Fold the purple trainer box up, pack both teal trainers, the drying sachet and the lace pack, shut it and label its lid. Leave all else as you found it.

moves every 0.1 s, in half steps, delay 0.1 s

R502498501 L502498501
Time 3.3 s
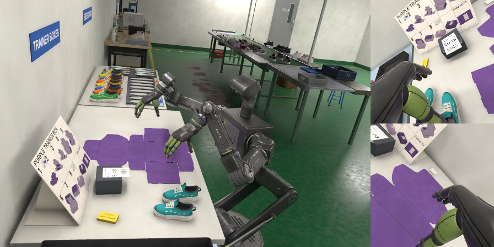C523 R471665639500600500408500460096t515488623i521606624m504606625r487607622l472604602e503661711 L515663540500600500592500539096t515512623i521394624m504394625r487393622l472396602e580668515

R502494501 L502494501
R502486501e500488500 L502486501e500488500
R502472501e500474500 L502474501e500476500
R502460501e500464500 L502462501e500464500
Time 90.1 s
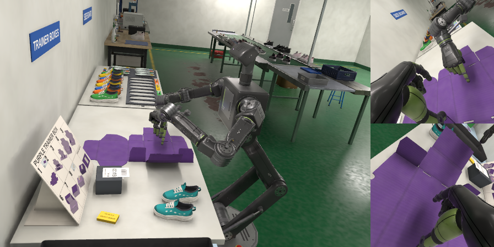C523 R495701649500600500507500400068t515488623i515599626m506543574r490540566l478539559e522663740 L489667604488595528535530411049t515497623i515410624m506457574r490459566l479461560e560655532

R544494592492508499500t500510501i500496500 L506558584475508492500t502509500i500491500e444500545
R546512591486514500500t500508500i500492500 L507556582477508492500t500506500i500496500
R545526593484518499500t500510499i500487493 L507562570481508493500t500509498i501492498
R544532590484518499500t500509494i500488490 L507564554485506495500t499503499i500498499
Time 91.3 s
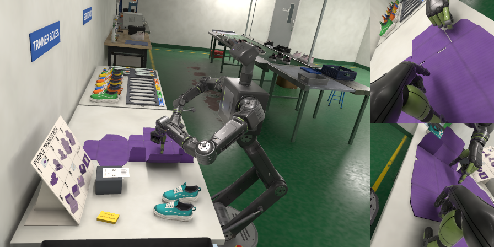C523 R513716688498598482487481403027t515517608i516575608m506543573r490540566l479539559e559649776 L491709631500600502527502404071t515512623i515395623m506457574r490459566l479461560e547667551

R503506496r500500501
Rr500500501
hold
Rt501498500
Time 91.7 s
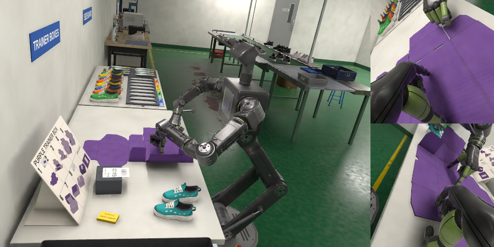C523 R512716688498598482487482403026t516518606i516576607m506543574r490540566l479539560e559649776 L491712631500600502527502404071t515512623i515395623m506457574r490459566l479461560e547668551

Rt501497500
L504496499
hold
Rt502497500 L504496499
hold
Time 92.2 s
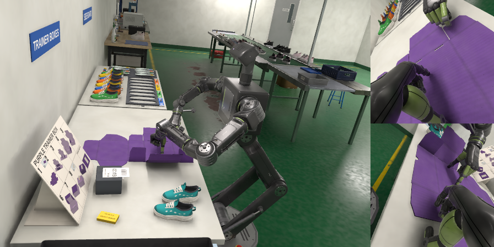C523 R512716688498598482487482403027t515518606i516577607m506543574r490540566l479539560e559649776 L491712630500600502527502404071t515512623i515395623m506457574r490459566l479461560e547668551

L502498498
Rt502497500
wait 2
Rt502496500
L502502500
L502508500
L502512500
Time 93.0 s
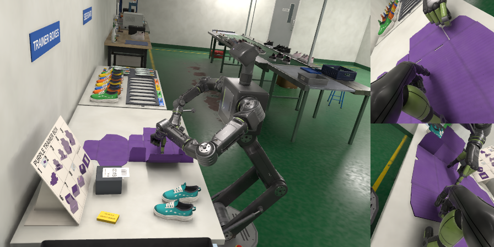C523 R512716688498598482487482403028t516517607i516577607m506543574r490540566l479539560e559649775 L491712630500600502527502404071t515512623i515395623m506457574r490459566l479461560e548668551

L502512500
Rt502497500 L502514498
L503520496
L503520496
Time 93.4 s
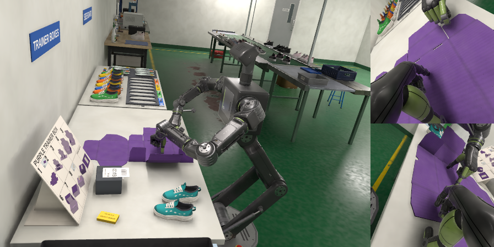C523 R513716688498598482487482403028t516517607i516577607m506543574r490540566l479539560e559649775 L491713631500600501527501404073t515514622i515395624m506457574r490459566l479461560e547669552

hold
Lt500496501
hold
L503520494t500495502
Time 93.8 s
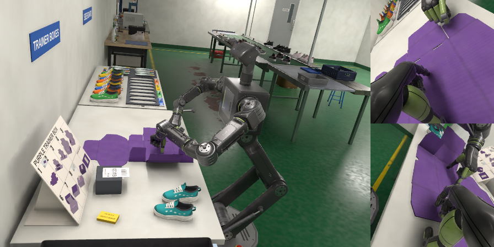C523 R513716688498598482487482403029t516516607i516577607m506543574r490540566l479539560e559649775 L491713631499600501527501404074t515515622i515395624m506457574r490459566l479461560e547669552

L503522494t500494502
L503526494
L503530494t499493502
L503532494t499492502i501501500
Rt502498500 Li501502500
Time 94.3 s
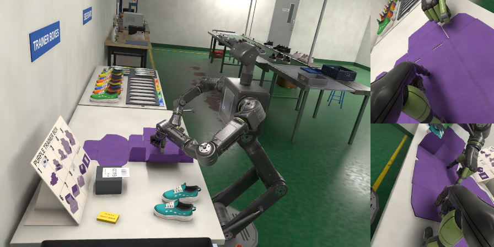C523 R513716688498598482487482403029t516516607i516577607m506543574r490540566l479539560e559649775 L491713631499600501527501404074t515515622i515395624m506457574r490459566l479461560e547669552

L503534494t499491503i501503501
Lt499490503i501505502
Lt499489503i501506502
L505534493500500498500t499488503i501508502
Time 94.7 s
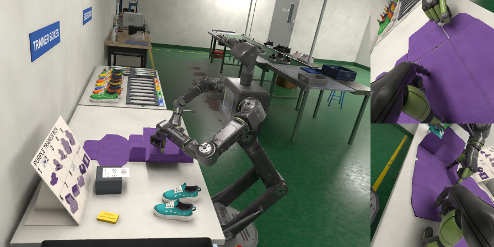C523 R513716688498598482487482403029t516516607i516577607m506543574r490540566l479539560e559649775 L491713631499600501528502404075t515516622i515395624m506457574r490459566l479461560e547669552

Lt499487504i501509503
Lt499486504i500510503
Rt502499499 L503536492i500512503
hold
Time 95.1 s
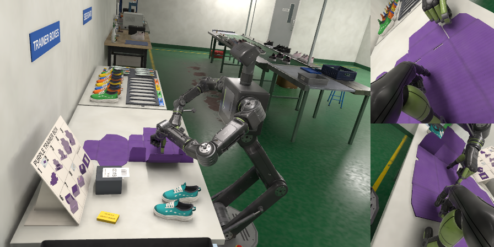C523 R513716688498598482487482403029t516516607i516577607m506543574r490540566l479539560e559649775 L491713631499600501528502404074t515516622i515396624m506457574r490459566l479461560e547669552

Li501513503
hold
Li501512503
Rt501498500
hold
hold
hold
Lt499486504
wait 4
Lt498486504
hold
Rt500499500
hold
hold
Lt499485504
hold
Lt499484504
hold
R498508498 Lt499485504
R498510498
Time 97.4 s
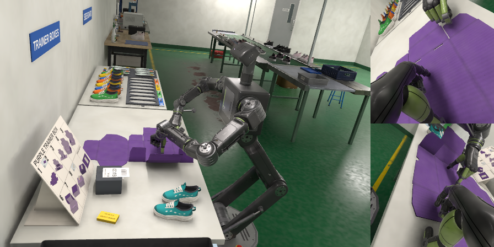C523 R513716688498598482487481403028t516517607i516577607m506543574r490540566l479539560e559649775 L491713631499600502528502404075t515516622i515397624m506457574r490459566l479461560e547669552

R496500497t501498500 Lt498486504
hold
Lt498487504
Lt498487503
Rt500500499
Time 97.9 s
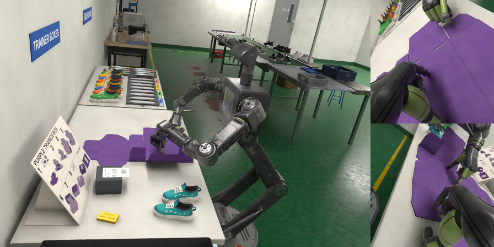C523 R513716688498598482487481403029t517516607i516577607m506543574r490540566l479539560e559649775 L491713631499600502528502404075t515516621i515397624m506457574r490459566l479461560e547669552

hold
Lt499487505
Lt499486505
Lt499485505
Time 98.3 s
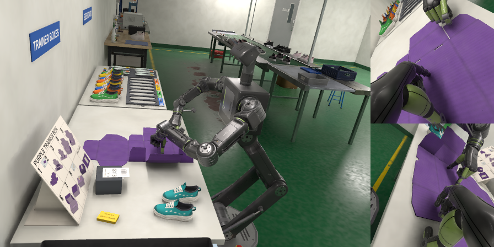C523 R513716688498598481487481403028t517517607i516577607m506543574r490540566l479539560e559649775 L491713631498600503528503404074t515516621i515397624m506457574r490459566l479461560e548670552

Lt499484505
R500500488t499499500 Lt499483505
R505500470496500501500 Lt499482505
R504500464496502501500 Lt499481505
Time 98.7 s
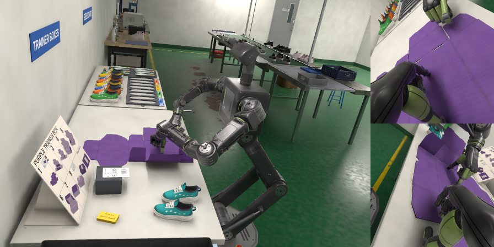C523 R513716686498598481487481403028t516516607i516577607m506543574r490540566l479539560e558649775 L491713631499600502528502404074t515516622i515397624m506457574r490459566l479461560e547669552

R502500478
Lt499481505
Rt501501499 Lt499480505
Lt500479505
Rt501502499
Lt500478505
Rt502502499
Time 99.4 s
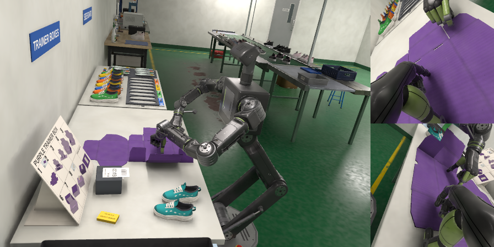C523 R514716683497598480487480403030t515515607i516577607m506543574r490540566l479539560e557651774 L491713631499600502528502404073t515515622i515397624m506457574r490459566l479461560e547669552

Lt500477505i500512503
R499500492t502502499
R499498492 Lt500476505
R499492492t502503499
R500486490 Lt500476505
R500482490 Lt500475505
R500476488
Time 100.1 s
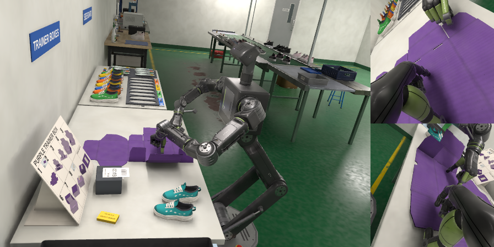C523 R514714683497598480487480403029t515516607i516577607m506543574r490540566l479539560e557651775 L491713631499600501528501404073t515514622i515396624m506457574r490459566l479461560e547669552

R501472484
R501470482t503504498
R502470478 Lt500474505
R500476488 Lt501474505
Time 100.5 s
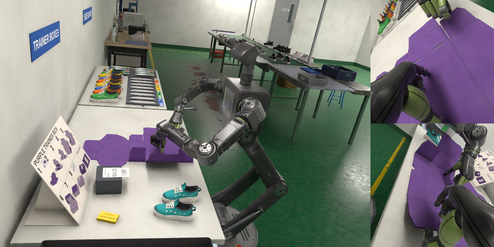C523 R514709682497598480487480403029t516516607i516577607m506543574r490540566l479539560e557649775 L491713631499600501528501404073t515514622i515396624m506457574r490459566l479461560e547669552

R497492506t502503498
R493524517 Lt501474505
R492558523t499498500
R494558509t498497501
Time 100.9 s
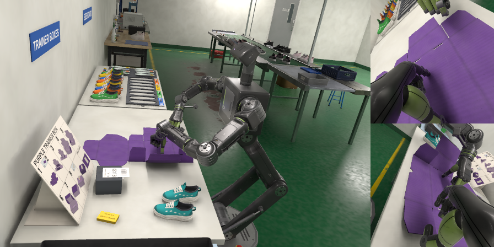C523 R514706682497598480487480403025t518520605i516577607m506543574r490540566l479539560e558648776 L491713631499600501528501404072t515513623i515396624m506457574r490459566l479461560e547669552

R498530486 Lt501475505
R500500476 Lt501476505
R501480480
R501466484
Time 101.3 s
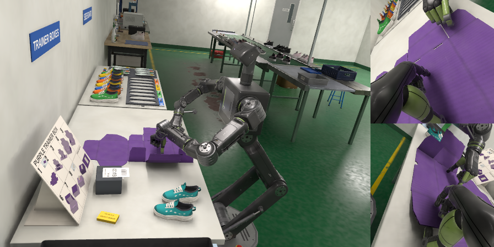C523 R514715682497598479487479403028t516517606i516577607m506543574r490540566l479539560e557652774 L491713631499600501528501404072t515513623i515396624m506457574r490459566l479461560e547669552

R499454482t500498500i500501500
R500454474496500501500t499497502i499502501
R500462465488500502500t500498501i500501500
R503464458482500501500t498495504i499504504
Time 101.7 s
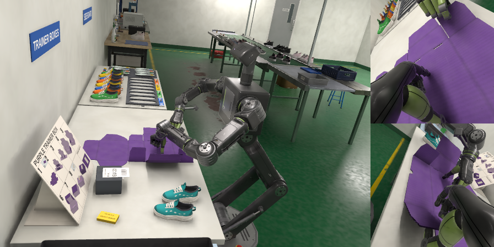C523 R515707678497598478487478403030t516516607i516578608m506543574r490540566l479539560e556651774 L491713631499600501528501404072t515513623i515396624m506457574r490459566l479461560e547669552

R506462452482500501500i500502502
R509464447482500501500t498493507i499505507
R508470440482500501500t499495506
R508486439488500502500
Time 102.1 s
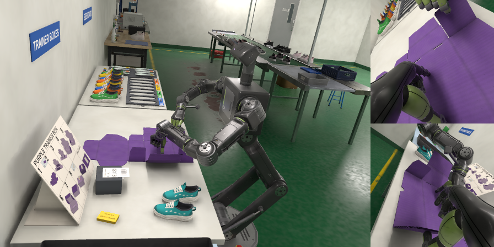C523 R517698668495594465487465407039t514509612i515582612m506543574r490540566l479539560e555654773 L491713631499600501528501404072t515513623i515396624m506457574r490459566l479461560e547669552

R508506439494500501500t500500502e473540469
R508522440t501502501
R507534448t500503501
R505542458t501503500
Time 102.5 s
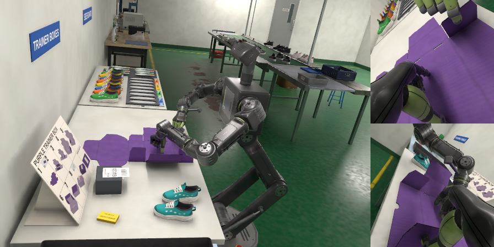C523 R519698655495591460487459410043t513506617i515584616m506543574r490540566l479539560e549662766 L491713631499600501528501404072t515513623i515396624m506457574r490459566l479461560e547669552

R503546470t502503499
R501542480t502503499
R500534488
R499522492t501501499
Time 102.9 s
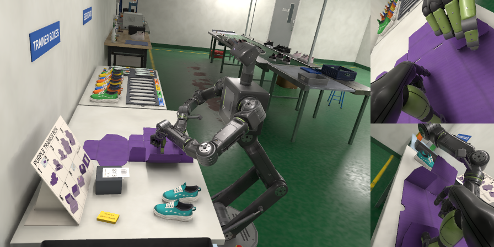C523 R520707648495591460487459410040t514509616i515584616m506543574r490540566l479539560e548671760 L491713631499600501528501404072t515513623i515396624m506457574r490459566l479461560e547669552

hold
hold
Rt502498501
hold
Rt502497502
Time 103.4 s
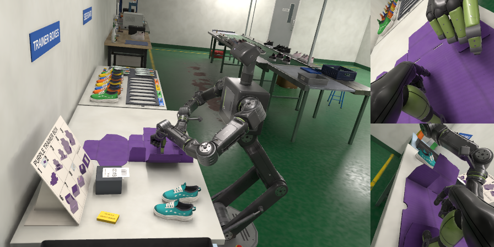C523 R520709647494592460487460409038t514511614i515584616m506543574r490540566l479539560e548672759 L491713631499600501528501404072t515513623i515396624m506457574r490459566l479461560e547669552

hold
Rt503497502
hold
Rt503497502
hold
hold
Lt502476505
Rt503497502
hold
hold
hold
hold
hold
Rt503498502
hold
hold
hold
hold
hold
Rt504498501
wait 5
R503498509509490497500t502502498i501496494
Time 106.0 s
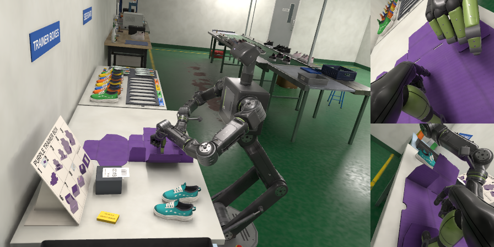C523 R520709647494592461488460409039t515510614i515584616m506543574r490540566l479539560e548672759 L491713631499600501527501404072t515513623i515396624m506457574r490459566l479461560e547669552

R507484521521482497500t501503500i501497500
R505472529525480498500t499511498i501490499m500500498r500500498l500500498 Li501513503
R504472535525482498500t499515496i501486498m500500497r500500497l501500497
R501480541522484500500t501519494i503482494m500500497r500500497
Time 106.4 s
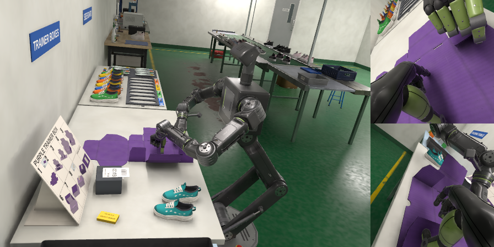C523 R522706652499596472497472404031t516515614i516579614m506543574r490540566l479539559e544667760 L491713631499600501527501404072t515513623i516396624m506457574r490459566l479461560e547669552

R497490544520488499500t501513496i502488496m500500497r500500497l501501497
R494494546520488499500t502514489i503487489m500500497r500500497 Lt501475505
R494494546520488501500t502510491i502492491m500500497r500500497l500500498
R492494545520490501500t502511493i502491494m500500497r500500497l500500498
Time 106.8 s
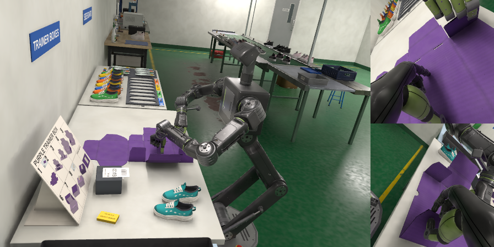C523 R522703661500599486506486401004t517533608i518561609m506543570r490540562l479540556e542661762 L491713631499600501528501404072t515513623i516396624m506457574r490459566l479461560e547669552

R495496540518490499500t502509497m500500497l500500498 Li500513503
R498498524i501492499m500500497r500501497l500501498
R498502510504498499500t502506499i501493499m500500497l500501498
Rt501503500i500495500m500501498
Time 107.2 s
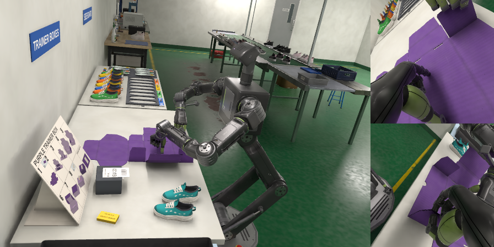C523 R521702670500600499513499401000t517540602i520556603m506544566r490540559l479540553e541656764 L491713631499600501528501404072t515513623i516396624m506457574r490459566l479461560e547669552

Rt501504499i500495499r499501499l500501499
R500506498t502510494i502490495 L505538495
Rt503512493i503488493r500502499 Li500513503
Rt503515492i503486492 Li499513503
R498504498500500500500m500501499r500501499
R485494493499500506500 Lt501475505
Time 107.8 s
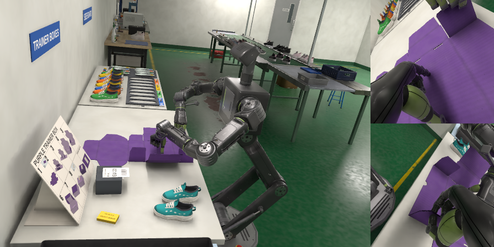C523 R521701671500600500514500401000t517540604i519555605m506544563r490543556l478542551e541656764 L491713631499600501528501404072t515513623i515396624m506457574r490459566l479461560e547669552

R469482491498500510500i503485491
R455476489498500514500
R449478490498500514500
R447484489498502514500t502517490i503484490 Li501513503
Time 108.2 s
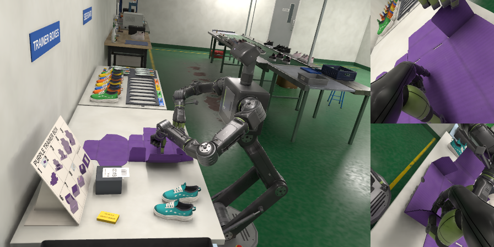C523 R517698670494600499514500401000t518540605i519554606m506545562r490543556l478542551e540656763 L491713631499600501527501404072t514513623i514396624m506457574r490459566l479461560e547669552

R447488489498502514500
R445492489498500514500
R443498489497500516500
R443504489497502516500 Li502513503
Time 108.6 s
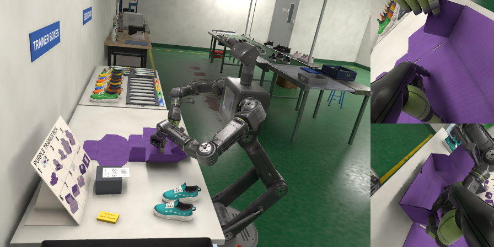C523 R507695668485599498514500401000t518540606i519554607m506545562r490543556l478542551e537656761 L491713631499600501528501404071t514513623i514396624m506457574r490459566l479461560e547669552

R445508489498502514500
R447514489496500513500
R447518489495500515500 Lt502476505
R451522490497502516500i504484488
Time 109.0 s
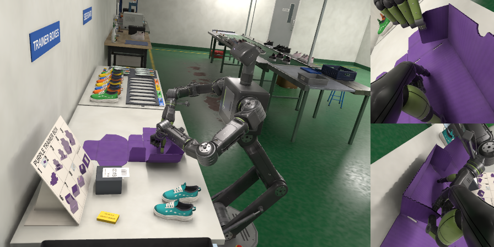C523 R497697666476597496515499401000t518540606i519554607m506545562r490543556l478542551e535658758 L491713631499600501528501404071t515513623i515396624m506457574r490459566l479461560e547669552

R457524491498502514500
R471516493498500510500 Li502513503
hold
R490500496
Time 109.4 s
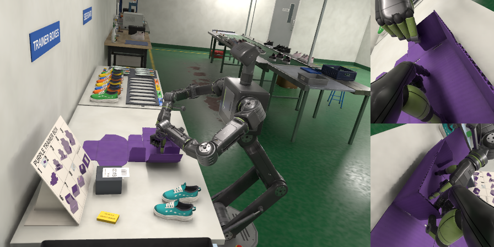C523 R490702665468595494514499401000t518540606i519554607m506545562r490543556l478542551e534661756 L491713631499600501528501404071t515513623i514396624m506457574r490459566l479461560e547669552

Lt502477504i503513503
hold
hold
hold
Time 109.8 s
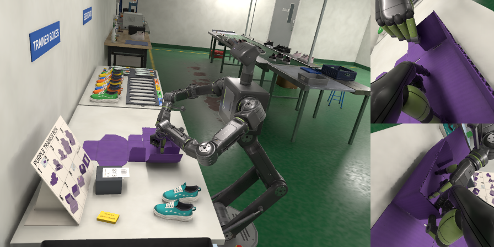C523 R489702665467594494515499401000t518540606i519554607m506545562r490543556l478542551e534661756 L491713631499600501528501404071t515513623i515396624m506457574r490459566l479461560e547669552

hold
hold
Lt501477505
hold
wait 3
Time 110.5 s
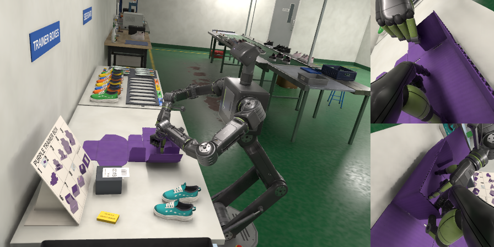C523 R489702665467594494515499401000t518540606i519554607m506545562r490543556l478542551e534661756 L491713631499600501528501404071t515512623i515396624m506457574r490459566l479461560e547669552

hold
hold
Lt501478504
hold
Lt501479504
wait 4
Ri504484487 Lt500478505
hold
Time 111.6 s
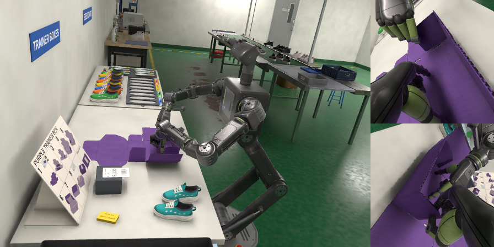C523 R489702665467594494515499401000t518540606i519554607m506545562r490543556l478542551e534661756 L491713631499600501528501404071t515513623i515396624m506457574r490459566l479461560e547669552

Li503513503
hold
Lt500479504
hold
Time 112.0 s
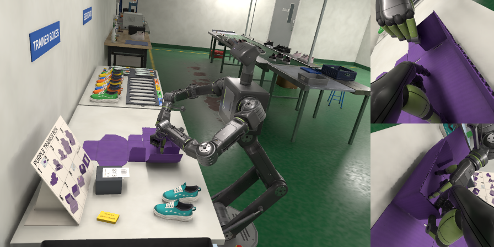C523 R489702665467594494515499401000t518540606i519554607m506545562r490543556l478542551e534661756 L491713631499600501528501404071t515512623i515396624m506457574r490459566l479461560e547669552

Lt500480504
hold
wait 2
R487478494t502514491i504486489
R479454490t500506497i501493496
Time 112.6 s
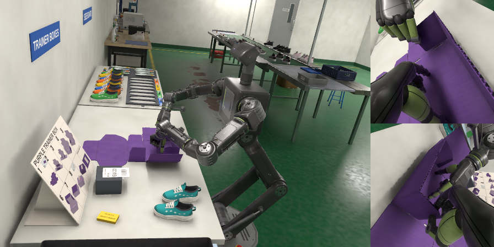C523 R489702665467594494515499401000t518540606i519554607m506545562r490543556l478542551e534661756 L491713631499600501528501404071t515513623i515396624m506457574r490459566l479461560e547669552

R469434489t500499500i500501500
R461426491498504500500 Li504511503
R447452501495510493500t499494500i499507501m500500502r500499501l500499501 Lt503481504
R431482511492516488500t500494500i499507501m500497504r500497503l500500503
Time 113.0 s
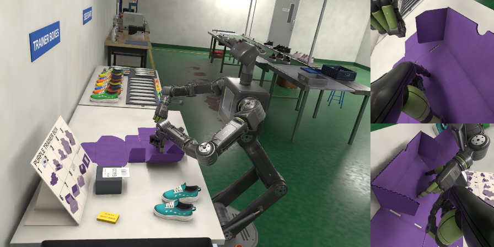C523 R485692664466594494514499401000t518540606i519553607m506545562r490543556l478542551e530657754 L490713631498600501529501404069t513511623i515398624m506457574r490459566l479461560e547669552

R422512517488522484500t499483500i498517500m500499506r500498506l500499503 Lt503482504
R417532521487526482500t499490501i499506500m500500506l501498506e489508482 L511538494t503483504
R417542523487526480500t499488501i499512500m500500506r500500503 Lt503484504
R417540523487526482500t499495500i499506500m500500505r500500502l500500503
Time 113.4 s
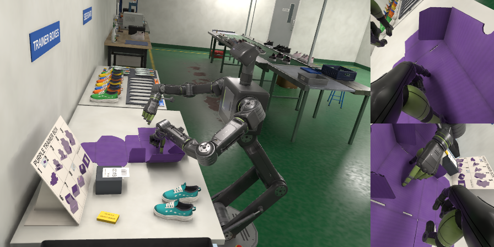C523 R470690667475596491501491400013t517527607i517567608m506544568r490540561l478541554e527658750 L490713631498600501529501404069t514511623i515398624m506457574r490459566l479461560e547669552

R419540523487526482500t498494499i499508500r500500502l500500502 Lt503485504
R421542523487526482500t499497499m500500502r500500502
R432548519488522486500t500497500r500500502 Lt503486504
R447554515492518488500r500500502 Lt503487504
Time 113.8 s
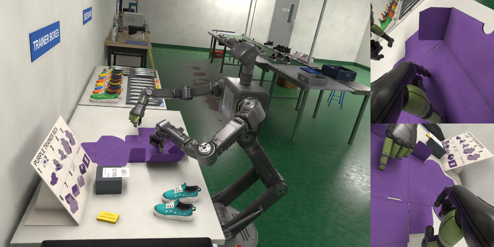C523 R451701673490598483477482404026t515518606i516576608m506544574r490540564l478539559e523661742 L490713631498600501528502404068t514511623i516398625m506457574r490459566l479461560e547669552

R470558509
R489554502500504500500 Lt503488503
R500534498
R500510498
